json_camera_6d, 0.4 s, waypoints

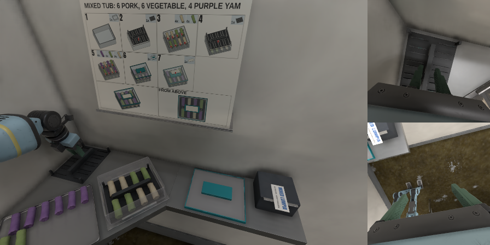R 410 264 261, 0 82 57, 97 14 -20, 110. L -456 130 727, 7 66 75, 96 15 -22, 28. Base. Head 14 35. Camera 1388, 0 -82 -57
{"right": {"position": [0.410, 0.264, 0.261], "rotation": [0.240, -0.557, 0.795, 0.971, 0.138, -0.197], "gripper": 0.110}, "left": {"position": [-0.456, 0.130, 0.727], "rotation": [0.257, -0.738, 0.624, 0.964, 0.151, -0.218], "gripper": 0.028}, "base": [0.000, 0.000, 0.000], "head": [0.242, 0.610]}

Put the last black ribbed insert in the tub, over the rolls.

{"right": {"position": [0.410, 0.264, 0.261], "rotation": [0.240, -0.557, 0.795, 0.971, 0.138, -0.197], "gripper": 0.110}, "left": {"position": [-0.455, 0.132, 0.729], "rotation": [0.255, -0.740, 0.623, 0.965, 0.151, -0.215], "gripper": 0.028}, "base": [0.000, 0.000, 0.000], "head": [0.241, 0.610]}
